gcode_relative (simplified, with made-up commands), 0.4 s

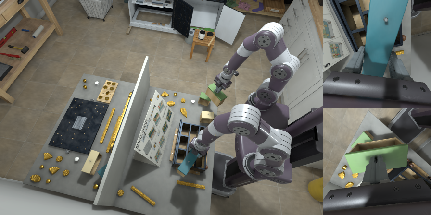R 278 -290 262, 1 0 -100, -79 61 -1, 5. L 335 157 231, 0 1 -100, -94 34 0, 56. Base. Camera 464 496 1255, 12 -48 -87, -96 -29 3

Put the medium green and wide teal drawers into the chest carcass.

T1 G91 G1 X-0.1 Y-0.4 Z-0.1 A0.0 B0.0 C0.0 S0.0
T2 G91 G1 X-41.7 Y-72.0 Z-14.4 A0.4 B0.0 C19.8 S40.0
